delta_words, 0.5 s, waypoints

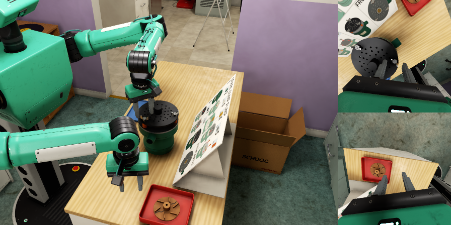R -108 694 516, 1 100 0, -100 1 -7, 42. L -88 655 816, 1 100 1, -90 1 -44, 44. Base. Camera 873, 0 63 78, 100 -1 0

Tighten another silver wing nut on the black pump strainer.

R right 0 L right 1 down 16 tipnear 1 ccw 22 tipleft 1 B500500500
